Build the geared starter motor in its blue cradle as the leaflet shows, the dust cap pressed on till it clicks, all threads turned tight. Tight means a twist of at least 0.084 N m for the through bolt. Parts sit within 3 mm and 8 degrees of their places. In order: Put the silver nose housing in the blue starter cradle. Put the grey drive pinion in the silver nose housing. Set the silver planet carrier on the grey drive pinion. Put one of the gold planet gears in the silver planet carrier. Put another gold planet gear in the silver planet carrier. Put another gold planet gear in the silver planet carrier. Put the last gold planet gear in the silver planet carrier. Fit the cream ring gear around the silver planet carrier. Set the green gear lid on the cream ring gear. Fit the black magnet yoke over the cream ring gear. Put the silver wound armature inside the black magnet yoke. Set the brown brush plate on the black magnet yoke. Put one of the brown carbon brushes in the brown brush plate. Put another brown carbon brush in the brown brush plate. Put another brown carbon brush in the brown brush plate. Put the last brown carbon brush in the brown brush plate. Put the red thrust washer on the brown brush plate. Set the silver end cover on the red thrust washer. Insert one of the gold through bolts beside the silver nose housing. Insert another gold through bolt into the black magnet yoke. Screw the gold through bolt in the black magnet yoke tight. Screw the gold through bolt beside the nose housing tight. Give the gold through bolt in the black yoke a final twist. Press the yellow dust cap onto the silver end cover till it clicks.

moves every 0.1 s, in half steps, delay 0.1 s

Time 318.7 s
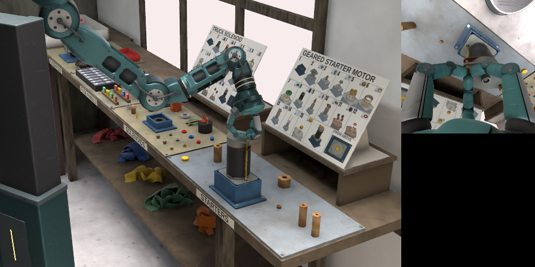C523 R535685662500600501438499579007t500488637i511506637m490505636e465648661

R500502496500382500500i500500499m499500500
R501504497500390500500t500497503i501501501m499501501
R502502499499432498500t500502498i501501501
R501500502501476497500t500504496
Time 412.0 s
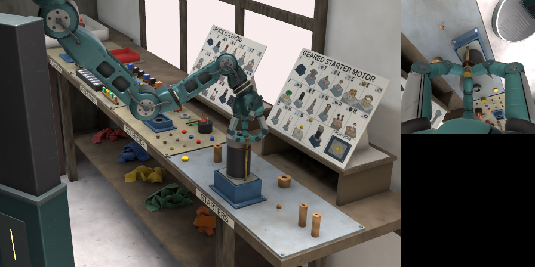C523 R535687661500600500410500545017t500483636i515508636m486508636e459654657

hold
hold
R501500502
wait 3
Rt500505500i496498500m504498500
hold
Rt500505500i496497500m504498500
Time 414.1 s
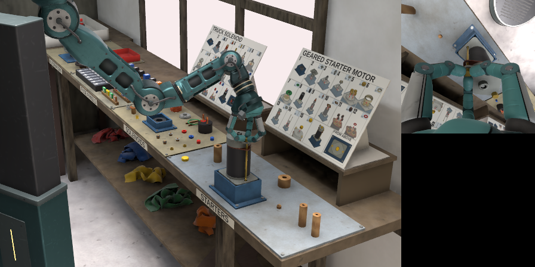C523 R535687662500600501436500577010t500487636i510506636m488507637e463650660

R502500499500602500500t500511492i487492489m515491487
R501500497498578501500t500511492m516490487
R501500497498538501500m515491487
Ri486492489
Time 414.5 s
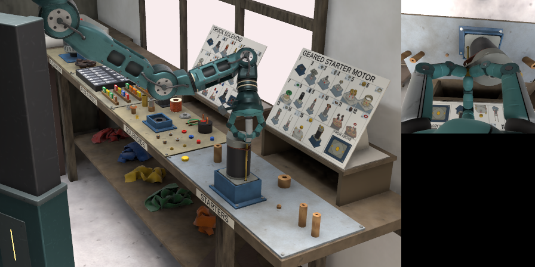C523 R535687662500600500501500600008t500488636i510506635m488507636e472639663

hold
hold
R499500498t500506496i492496494m508495494
Rt500499500i499500500m501500500
R499498498i501500500m499500500
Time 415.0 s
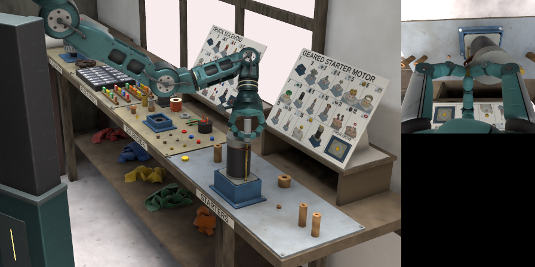C523 R535687662500600500505500600009t500488636i510506636m488507636e473638663

R499496498t500498500i502501500m498501500
R501492497t500497500i502501500m498501500
R502490499i502501500m498501500
Rt500498500i502501500
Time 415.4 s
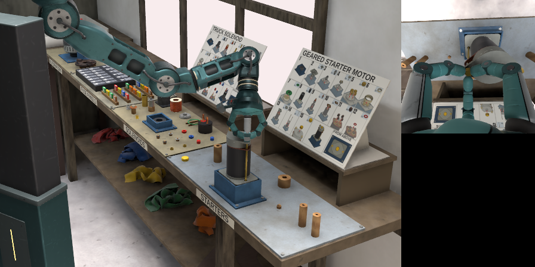C523 R535686661500600500505500600013t500485636i512507636m486508636e473638663

Ri502501500
hold
hold
R498500501500458500500
R498502501500414500500
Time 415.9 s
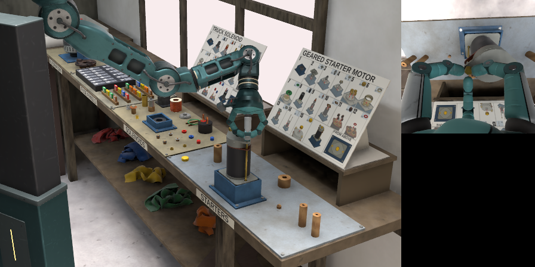C523 R535685662500600500505500600016t500484636i514508636m485508637e473638663

R497502499500398500500t500499501
R497500499500398500500
R499502498500398500500
R501504497500406500500
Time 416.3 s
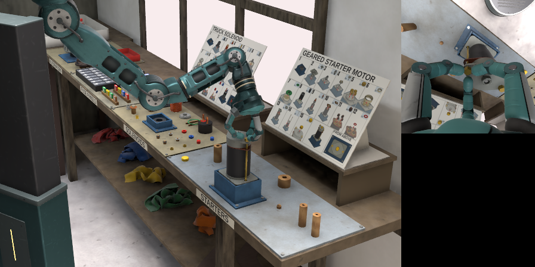C523 R535686662500600500439500579017t500483636i514508636m485508637e464649660

R500508500500442500500
R500512500500480500500
hold
hold
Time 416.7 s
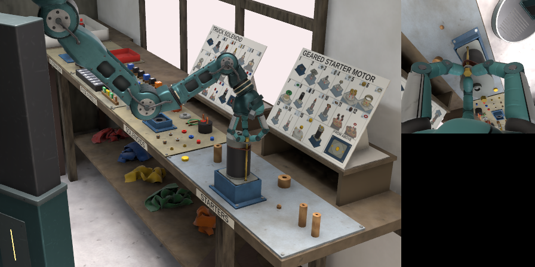C523 R535687662500600500410500544017t500483637i514508636m485508637e459654657

hold
Rt500505500i496498501m504497500
hold
Rt500505500i496498500m504497500
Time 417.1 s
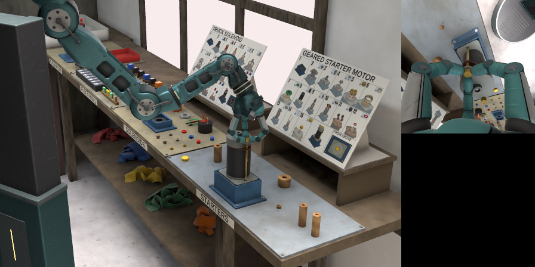C523 R535687662500600500410500544015t500484637i513508636m486508637e459654657

Rt500499500i495497500m500500499
Rt500502498i496498497m504498497
Rt500507494i491495492m510494492
Rt500510493i489494490m513493491
R500500500t500509494
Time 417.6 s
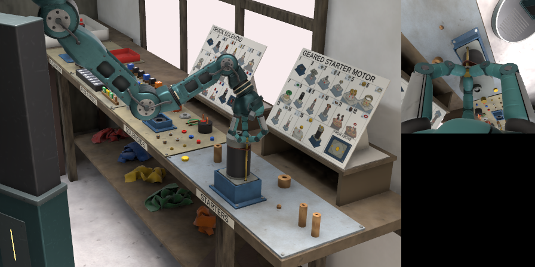C523 R535688662500600500410500544009t500487636i509505636m488507636e459654657

Rt500508495i490494492
Rt500509494i489493490m513492490
R500500500500518500500t500510493i487492489m514491489
R500500500500548500500t500512492i486492487m516491487
R500500500500570500500
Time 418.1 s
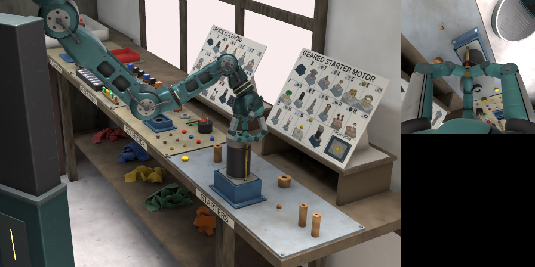C523 R535688662500600500413500549008t500487636i510505636m488507636e460653657

R500500500500578500500
R500500500499578498500i485491487
R500500500499578498500
R502500499498560501500
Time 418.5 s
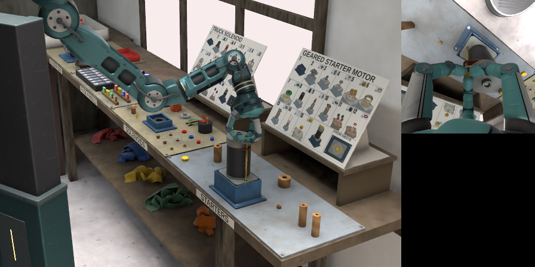C523 R535687662500600500451500587009t500487637i510506636m488507637e465648661

R501500497498528501500t500509494i489494492m513492490
hold
Rt500509493i487493490m515491488
Rt500510492i486492488m516490486
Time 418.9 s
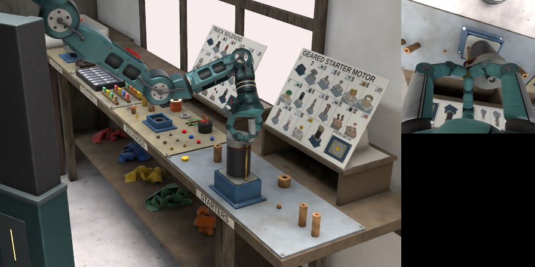C523 R535687662500600499477501597009t500488636i510506636m488507637e468644662

Rt500505496i492496495m509495494
R502498499t500500501i499500500m501500500
Rt500499500i501500500m499500500
R502498499t500498500i502501500m498501500
R500496500t500498499i502501499m498501499
R500490500t500497499i502501499m498501499
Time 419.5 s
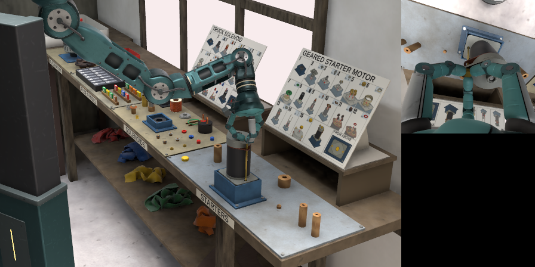C523 R535687662500600499477501597012t500486637i511507637m486508638e469643662

R500490500t500497500i502501500
Ri502501500
Rm501500500
hold
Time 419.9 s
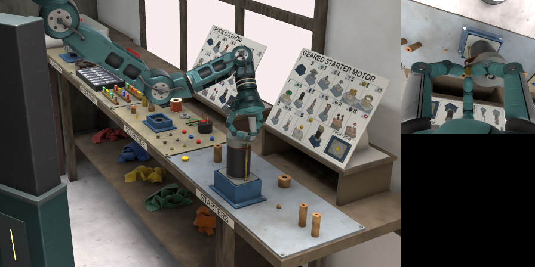C523 R535686661500600499476501597017t500483636i514508636m485509637e469643662

hold
R497484504t500495500i505503500m495503500
R491468513500496500500t500492500i508505500m493504500
R473470540501488502500
R453482566501480502500m496502500
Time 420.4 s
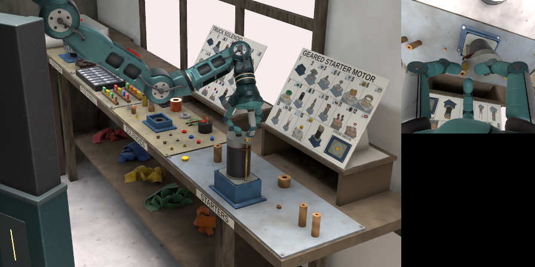C523 R534681664500600500474501597029t500477637i519511636m481511636e469643663

R443496582500472500500
R442508585500466500500
R444514581500464500500
R446516576500464500500
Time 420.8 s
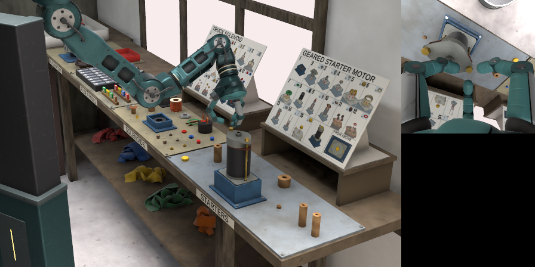C523 R522681681500600500453500588034t500475636i522513636m478513637e460649670

R449516572501466502500
R451516571501466502500
R451518571500464500500
R451518571500464500500
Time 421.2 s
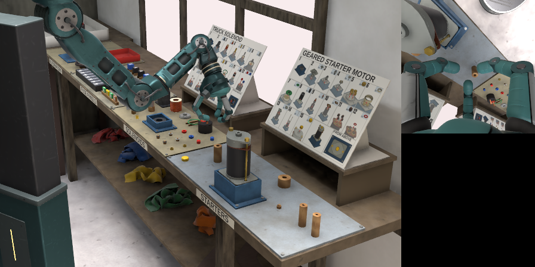C523 R510685697500600499431501573034t500475636i522513636m478513637e450654676

R449520572503464501500
R450524574503466501500
R448534575500466500500
R450544574500468500500
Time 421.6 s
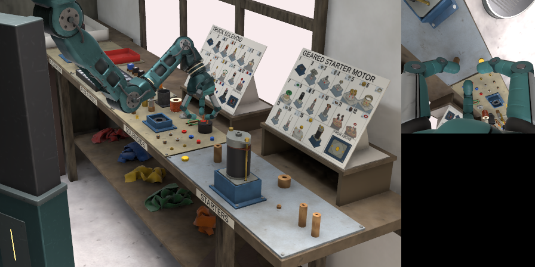C523 R499690714500600500414500552034t500475636i522513636m478513637e442657680

R453560571501472502500
R457572562501478502500
R467582550502484499500
R475590539502488499500
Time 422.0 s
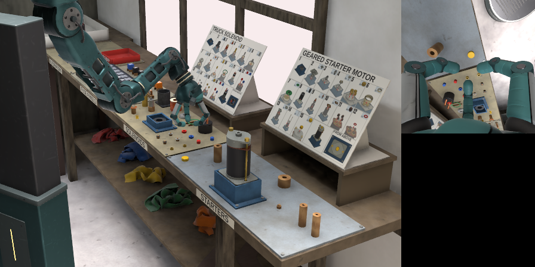C523 R489704728500600499406500534034t500475636i522513636m478513637e435659683

R481594525502492499500
R487590515502494499500
R493572508
R499548503
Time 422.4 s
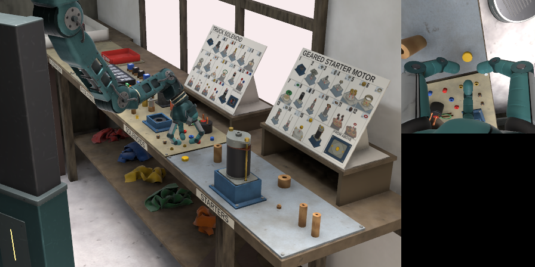C523 R485724733500600499404500528034t500475636i522513636m478513637e432660684

R501524502
hold
hold
hold
R501514497
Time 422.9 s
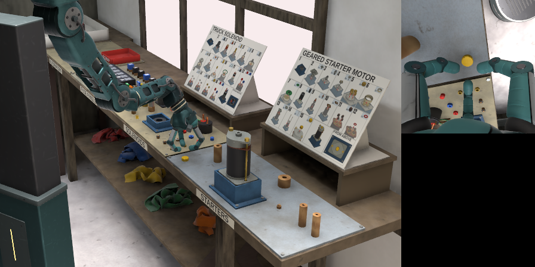C523 R485728734500600500404500528034t500475636i522513636m478513637e432659685

R503528496
R504534498
R502536499
R500530500
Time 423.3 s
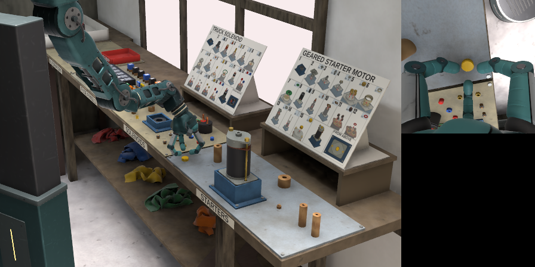C523 R486733734500600500404500528034t500475636i522513636m478513637e433658686

R500520500
R500510500
hold
hold
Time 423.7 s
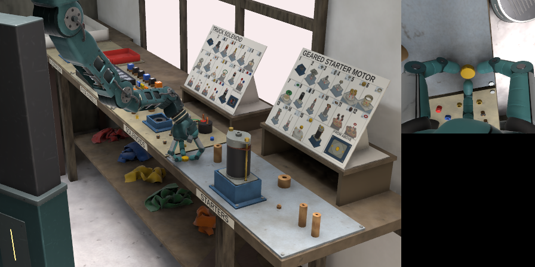C523 R486738733500600500404500528034t500475636i522513636m478513637e434657687

Rt500504500i498499500m503499500
Rt500506500i496498500m504497500
hold
Rt500504500i496498500m504497500
Rt500503500i496498500m504497500
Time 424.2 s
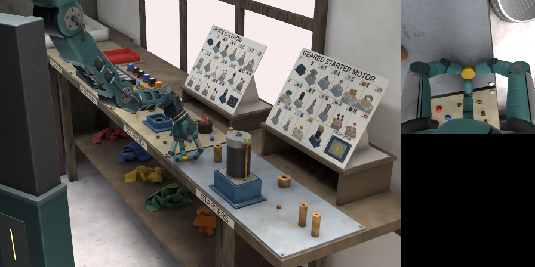C523 R486738733500600500404500528025t500480636i519511636m482511637e434657687

Rt500503500i496498500m505497500
Rt500500499i498499499m503498498
Rt500503497i494497496m506497495
Rt500502498i496498497m504498496
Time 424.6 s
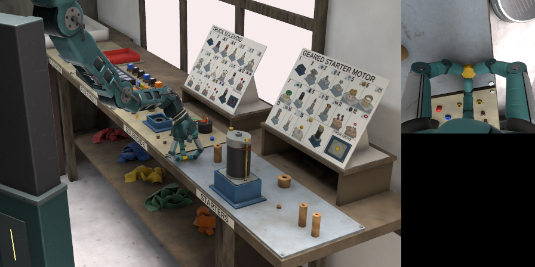C523 R486738733500600500404500528021t500482637i517510637m484509637e434657687

R500502500m503498498
hold
Rt500502499i496497498
Ri495497497m504497498
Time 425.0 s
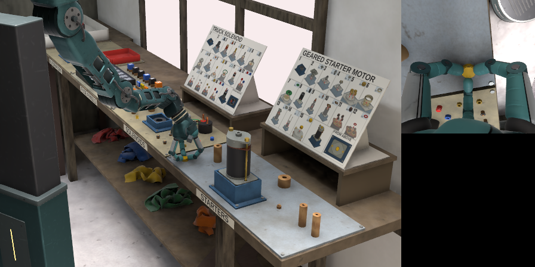C523 R486738733500600500404500528020t500482636i517510636m485509635e434657687

R500500500
R500486500t500503498i494496496m505497497
R500464500i494496496m506496496
R500436500500502500500t500504498i493496496m507496496
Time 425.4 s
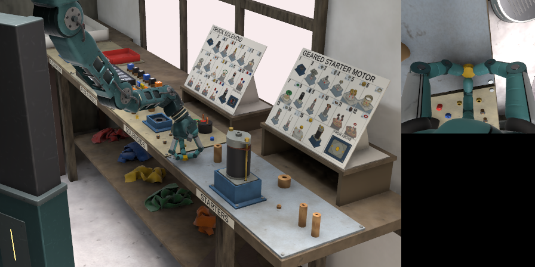C523 R486736733500600500404500528020t500482635i516509635m485509636e434657687

R499414498500504500500t500505497i493495495m507495495
R499402498500506500500i492495495m508495495
R502398499500506500500i491494494
R506400495499506503500t500506496i491494493m509494494
